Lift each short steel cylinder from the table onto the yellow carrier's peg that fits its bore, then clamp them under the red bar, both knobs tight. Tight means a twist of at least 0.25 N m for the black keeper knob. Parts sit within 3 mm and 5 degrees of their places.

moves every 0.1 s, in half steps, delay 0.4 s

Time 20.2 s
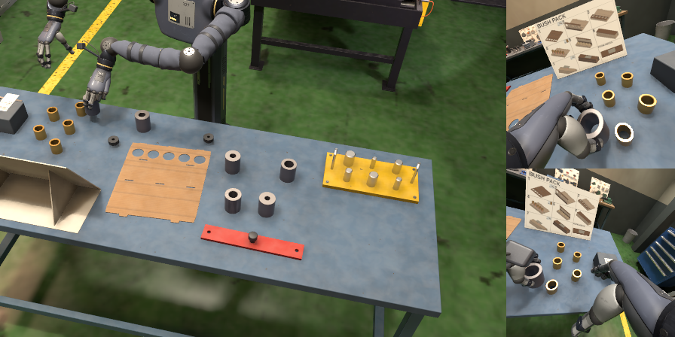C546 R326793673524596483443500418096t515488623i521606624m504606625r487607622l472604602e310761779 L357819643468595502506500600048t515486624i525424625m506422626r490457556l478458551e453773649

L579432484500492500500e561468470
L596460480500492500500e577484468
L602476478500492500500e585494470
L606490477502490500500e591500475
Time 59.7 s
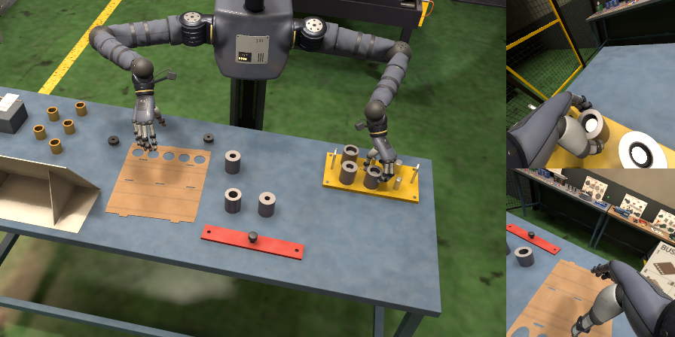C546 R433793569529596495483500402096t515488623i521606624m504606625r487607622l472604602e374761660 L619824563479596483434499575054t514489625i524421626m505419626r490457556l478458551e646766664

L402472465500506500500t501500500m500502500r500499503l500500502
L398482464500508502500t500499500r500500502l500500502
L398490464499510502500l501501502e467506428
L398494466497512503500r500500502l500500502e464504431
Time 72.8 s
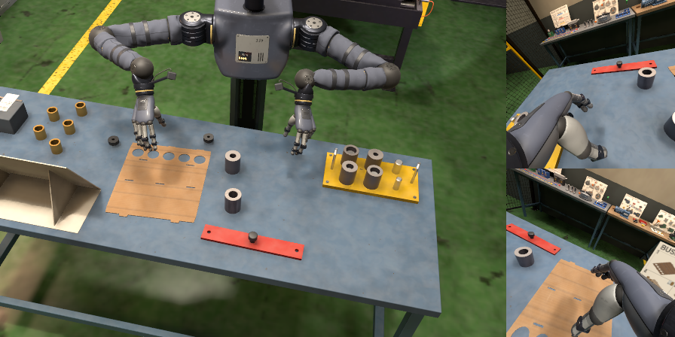C546 R433793569529596495483500402096t515488623i521606624m504606625r487607622l472604602e374761660 L539807581471595493474499596079t515500625i524407626m507407625r490460566l479461559e626768626

L393512494499518502500e415512451
L398520497499512502500e413518458
L407530499e415520466
L435540498
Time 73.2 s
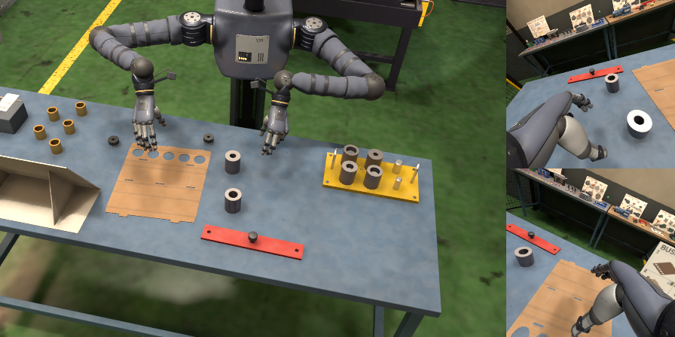C546 R433792569529596495483500402096t515488623i521606624m504606625r487607622l472604602e374761659 L518807580470595497488500599079t515500625i524407626m507407625r490460566l479461559e613769615

L467540498
L490526501
hold
hold
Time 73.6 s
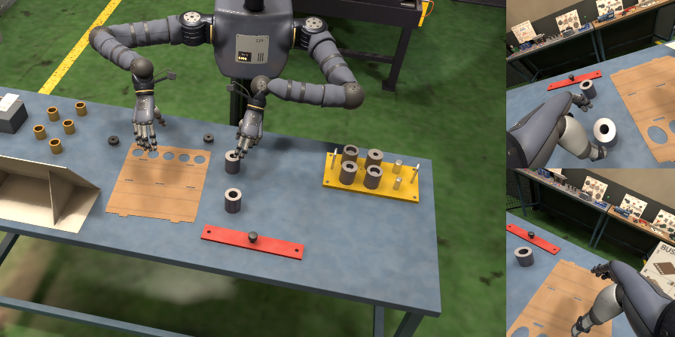C546 R433793569529596495483500402096t515488623i521606624m504606625r487607622l472604602e374761659 L497813580469595499496500600079t516500625i524407626m507407625r490460566l479461559e594772606

hold
hold
hold
L502500500
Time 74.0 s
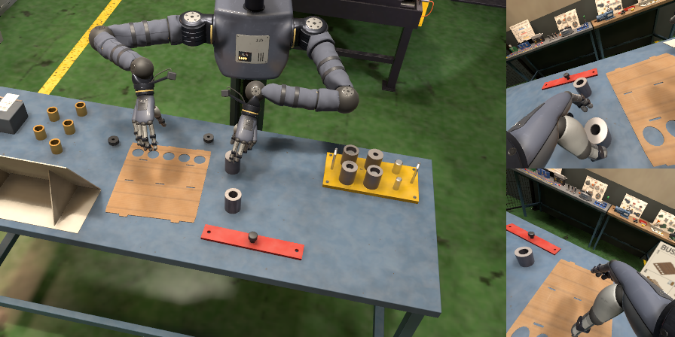C546 R433793569529596495483500402096t515488623i521606624m504606625r487607622l472604602e374761660 L495817580469595498495500600079t515500625i524407626m507407625r490460566l479461559e590776605

L503502497
hold
hold
L500516500i500501500m500502500
L500530500500502498500t500491500i500509500m500510500
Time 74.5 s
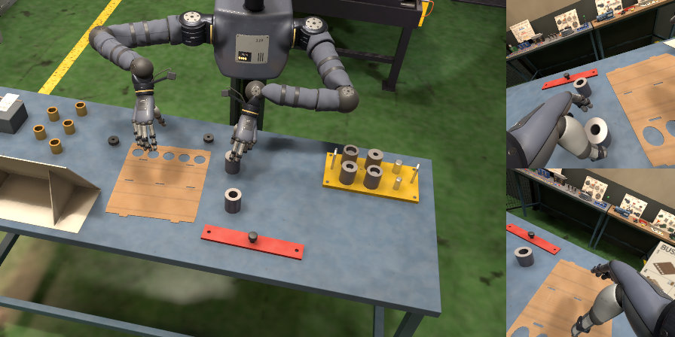C546 R433793569529596495483500402096t515488623i521606624m504606625r487607622l472604602e374761660 L495817580469595498495500600079t515500625i524407626m507407625r490460566l479461559e590776605

L500536502t500489500i500511500m500512500
L500536502500500500500t499490500i500511500m500512500
L500534500t499490500i500511500m500512500
L500530500t500491500i500512500m500512500
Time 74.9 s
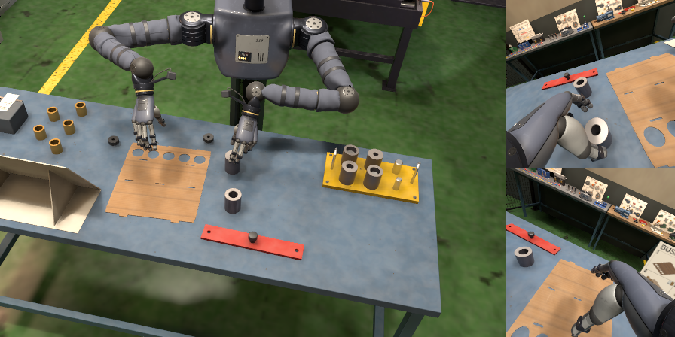C546 R433793569529596495483500402096t515488623i521606624m504606625r487607622l472604602e374761660 L495820579469595499496500600078t516500625i524407626m506408625r490460566l479461559e590778605

L500518500t500503500i500512500m500506500e500504500
Lt500495499i500503499m500504498
Lt501477496i499509497m499511496r500500498l500500498
Lt503460490i498515496m499517494r500500497l501500497
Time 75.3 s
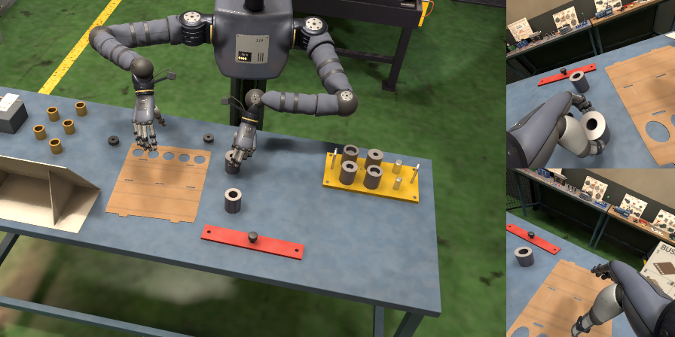C546 R433793569529596495483500402096t515488623i521606624m504606625r487607622l472604602e374761660 L495826579469595499496500600054t515489625i524420626m506421626r490460566l479461559e590781606

Lt504456488i498519496m499519494
Lt504456487i497522495m500523493r500500497l501499497
Lr500500497
Ll500500498
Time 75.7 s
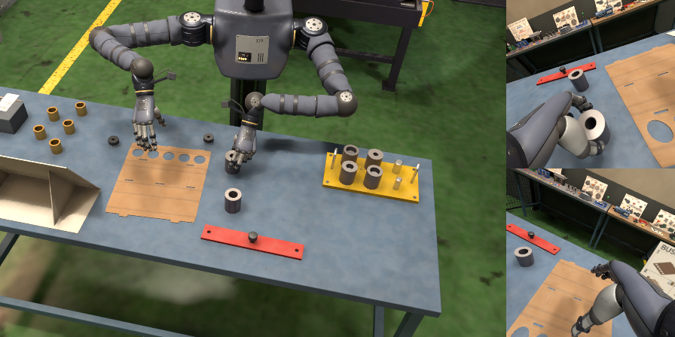C546 R433793569529596495483500402096t515488623i521606624m504606625r487607622l472604602e374761659 L495829579469595498496500600050t515490624i524425625m506424625r490460566l479461559e590782606

Lm499523492r500500497l500500498
hold
L500498502r500499497l500499498
L500492502
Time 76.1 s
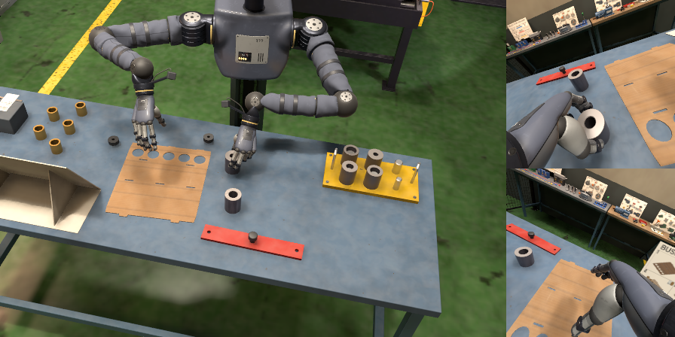C546 R433793569529596495483500402096t515488623i521606624m504606625r487607622l472604602e374761659 L495829579469595498496500600048t515487624i524425625m507424625r490460562l479460555e590782606

L500476502
L500458500r499499498l500499498
L500444498
L500448500
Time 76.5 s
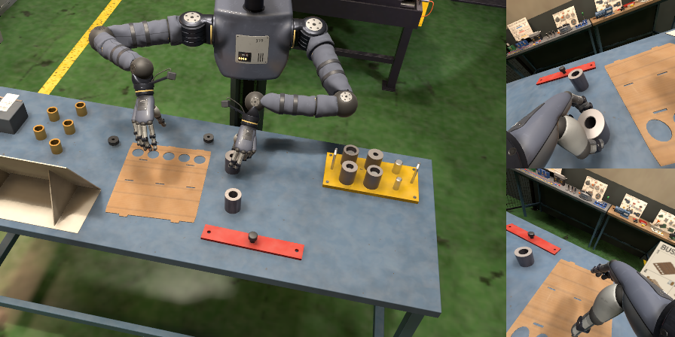C546 R433793569529596495483500402096t515488623i521606624m504606625r487607622l472604602e374761659 L495829579469595499496500600048t515487624i524425625m506424625r490459558l479460553e590782606

L500460502
Lr500499499
hold
hold
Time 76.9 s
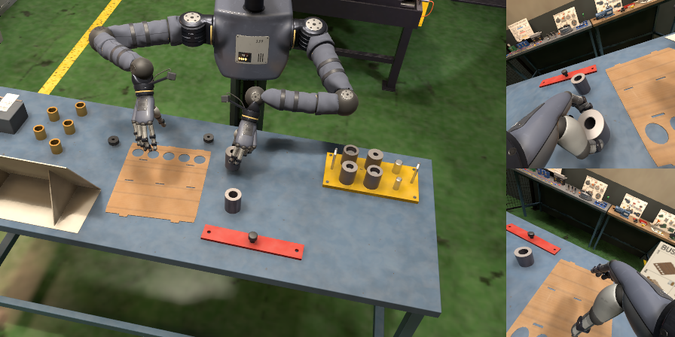C546 R433793569529596495483500402096t515488623i521606624m504606625r487607622l472604602e374761659 L495822579469595499496500600048t514488624i524425625m506424625r490458556l478458551e590779606

L506468500e506482499
L515442500e514468498
L540430496e539458507
L568436493e563462519
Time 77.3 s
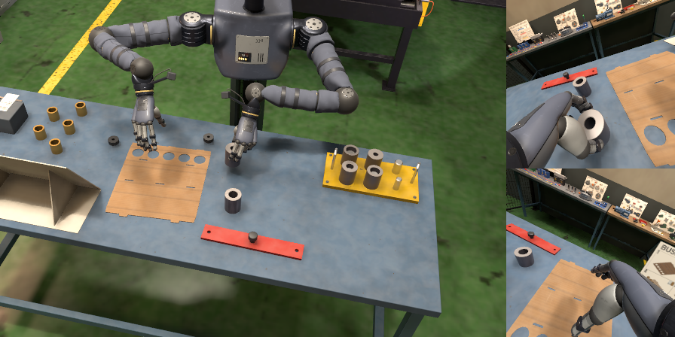C546 R433793569529596495483500402096t515488623i521606624m504606625r487607622l472604602e374761659 L495819579469595499496500600048t514488624i524425625m506424625r490458556l478458551e590777605

L592446489e585468534
L602462488e592478547
L604474486e595484556
L604482486502498500500e586490561
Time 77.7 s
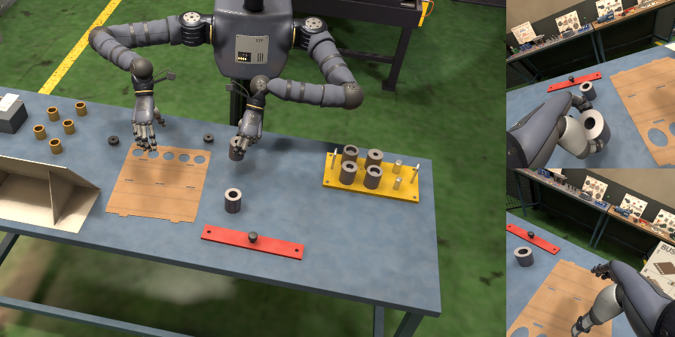C546 R432793569529596495483500402096t515488623i521606624m504606625r487607622l472604602e374761660 L500809578469595499496500600048t514488624i524425625m506424625r490457556l478458551e594772606

L604488488e583490568
L604490488e578490573
L604490486500500498500e568490573
L604492486500498498500t506456486r500499500e560488574
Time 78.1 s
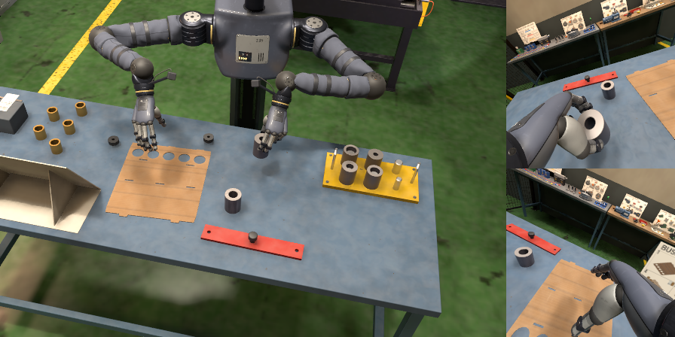C546 R433793569529596495483500402096t515488623i521606624m504606625r487607622l472604602e374761660 L525803575469595499495500600048t514488624i524425625m506424625r490457556l478458551e618767619

L604492488e555492577
L602492488e548492576
L604492486e539488571
L604494488501498498500e533488566
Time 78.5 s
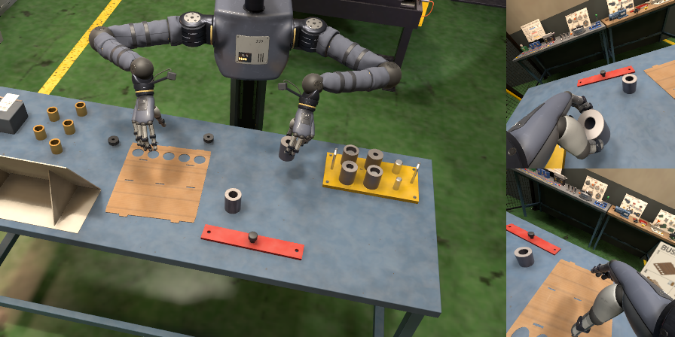C546 R433792569529596495483500402096t515488623i521606624m504606625r487607622l472604602e374761659 L545802572470595499495499600048t514488624i524425625m506424625r490457556l478458551e630766630

L604492486
L602490487500498500500
L604492488
L604492488
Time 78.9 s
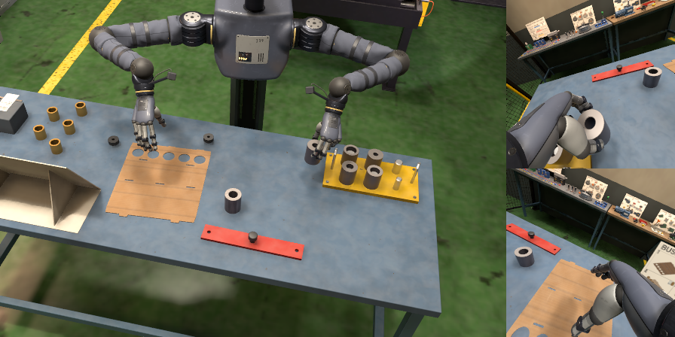C546 R433793569529596495483500402096t515488623i521606624m504606625r487607622l472604602e374761660 L567802569470595499494499600048t515488624i524425625m506424625r490457556l478458551e640764647

L602492487500498498500
L602490487
L602494488
L602496488
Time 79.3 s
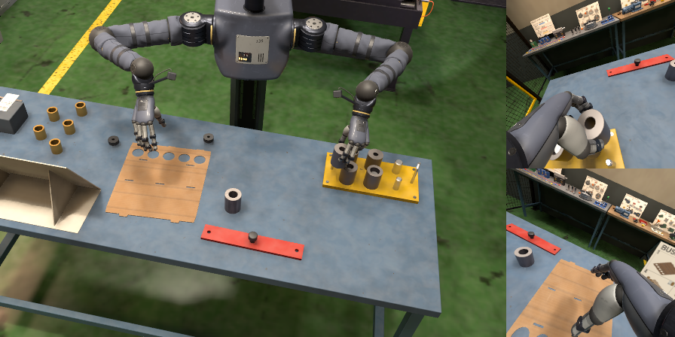C546 R433793569529596495483500402096t515488623i521606624m504606625r487607622l472604602e374761659 L590802566470595499493499600048t515488624i524425625m506424625r490457556l478458551e645763659

L602496487
L602498487
L598508488
L588514490
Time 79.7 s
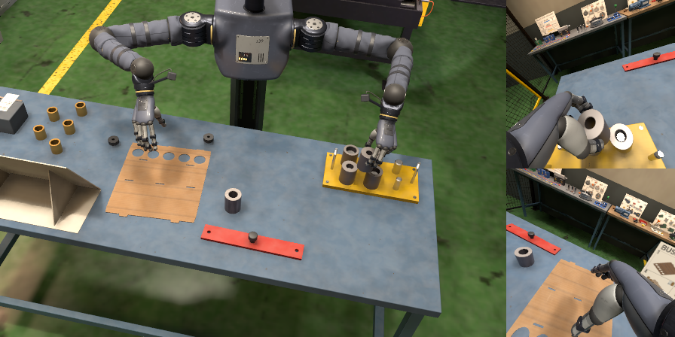C546 R433793569529596495483500402096t515488623i521606624m504606625r487607622l472604602e374761659 L612803562471596499493499600048t515488624i524425625m506424625r490457556l478458551e646763665

L563520494e498500486
L536522497e498500492
L512510499e499500494
L500498502
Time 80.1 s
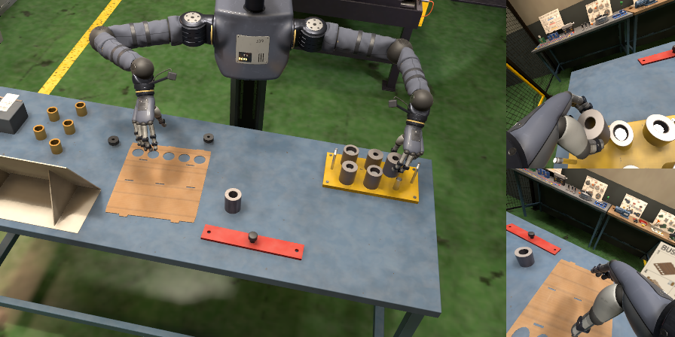C546 R433793569529596495483500402096t515488623i521606624m504606625r487607622l472604602e374761659 L634805559470595499493499600048t515488624i524425625m506424625r490457556l478458551e646763664

hold
hold
hold
hold
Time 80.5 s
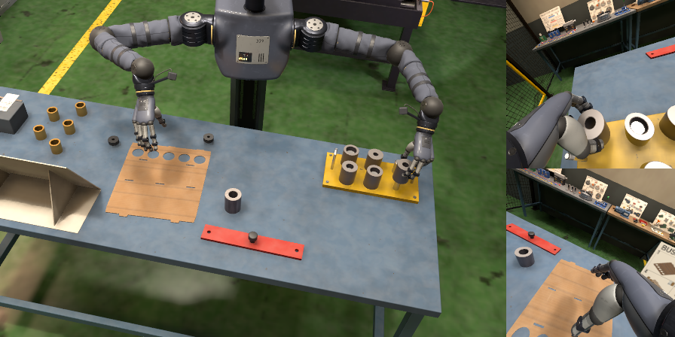C546 R433793569528596495483500402096t515488623i521606624m504606625r487607622l472604602e374761659 L642811558470596499493499600048t515488624i524425625m506424625r490457556l478458551e646764662

L497488503
L495488503
hold
hold
L499490504
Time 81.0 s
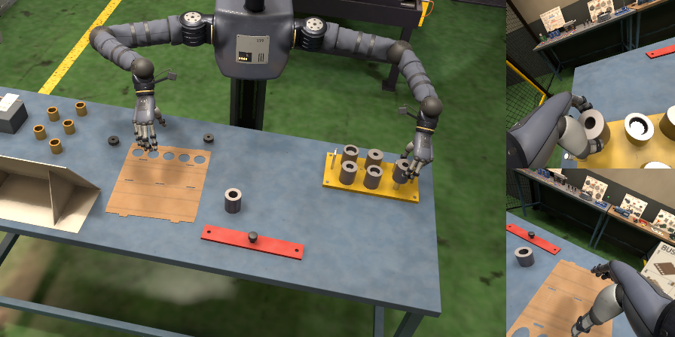C546 R433793569529596495483500402096t515488623i521606624m504606625r487607622l472604602e374761660 L642811558471596499492499600048t515488624i524425625m506424625r490457556l478458551e646764662

hold
hold
L497494503
L497498503500500498500
L499504502
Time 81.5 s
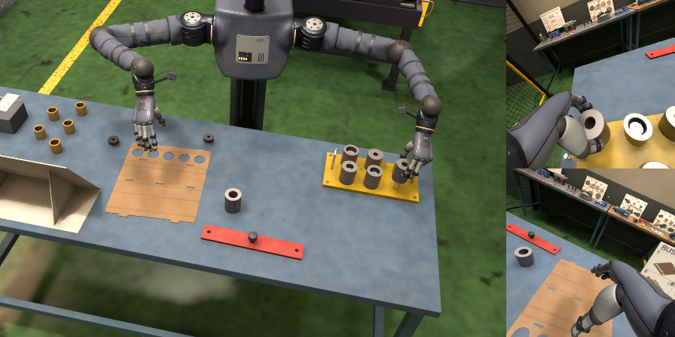C546 R433793569529596495483500402096t515488623i521606624m504606625r487607622l472604602e374761660 L641810558471596499492499600048t515488624i524425625m506424625r490457556l478458551e646764663

L499510502
L499516502
L499520504
L499524504
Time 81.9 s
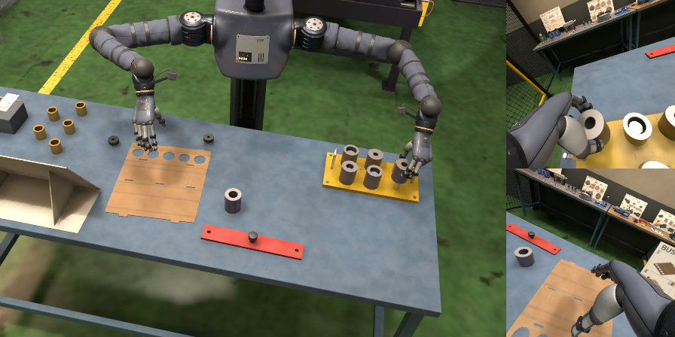C546 R433793569529596495483500402096t515488623i521606624m504606625r487607622l472604602e374761660 L641811559471596499492499600048t515488624i524425625m506424625r490457556l478458551e646764663

L497524505
L499522504
L499516504
L499510502
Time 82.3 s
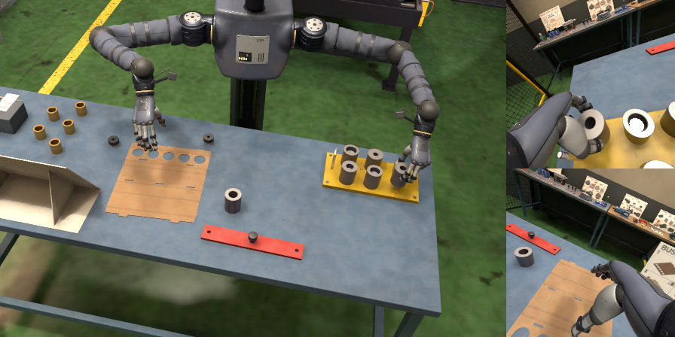C546 R433793569529596495483500402096t515488623i521606624m504606625r487607622l472604602e374761660 L641816558471596498492499600048t515487624i524425625m506424625r490457556l478458551e646765663

L499504502
hold
hold
hold
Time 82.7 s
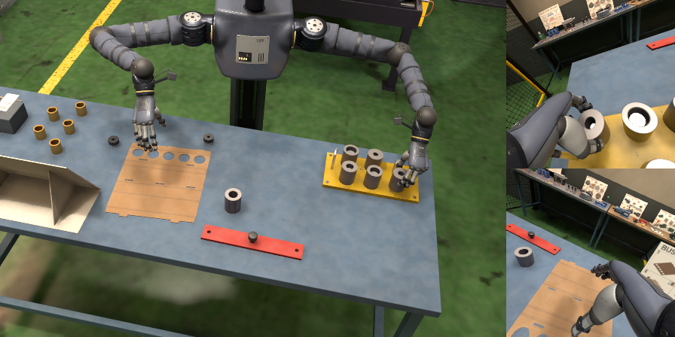C546 R433793569529596495483500402096t515488623i521606624m504606625r487607622l472604602e374761660 L641823559471596498492500600048t515487624i524425625m506424625r490457556l478458551e646766662

L497496505t502473495i498514497m500514496
L497496505500498500500t500495500i500502500m500503500
Lt500501500i500499500m500499500
L499498502t501502500i500498500m500498500
Lt501503500i500497500m500497500
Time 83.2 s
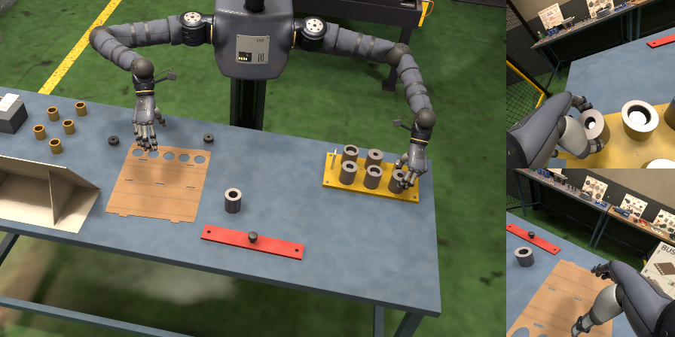C546 R433793569529596495483500402096t515488623i521606624m504606625r487607622l472604602e374761660 L641824558471596498492500600048t515487624i524425625m506424625r490457556l478458551e646767662

L499496502t501505500i500494500m500495500r500501501l500501501
L490478501t500510499i500487500m500486499r500501502
L477458498500502500500t500510499i500486499m500486499r500502506l500501504
L446454491t500506500m500491500r500501504l500501504
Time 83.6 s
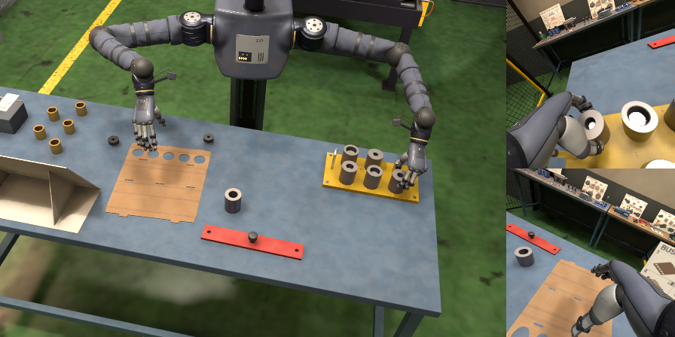C546 R433793569529596495483500402096t515488623i521606624m504606625r487607622l472604602e374761660 L641824559471596498491500600054t515490625i524422626m506421626r490457556l478458551e646766662

L416460486i500496500m500497500r500503504l501501506
L397472483500498500500r500501505
L394482481500496500500t500499500l501501504
L394490481500494502500l500500502e492494467
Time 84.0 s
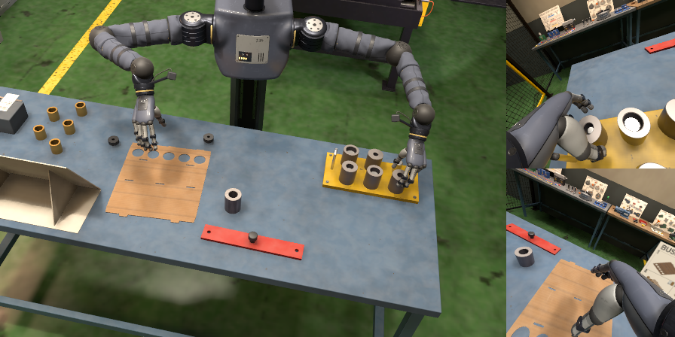C546 R433793569529596495483500402096t515488623i521606624m504606625r487607622l472604602e374761660 L635817558471596498492500600079t515500624i524408625m506407625r490459560l478460554e646765663

L392494482500494502500r500500502e489494464
L392496482499494502500r500500501e485502458
L393500484500494502500e479512450
L393500484500492502500e476510446
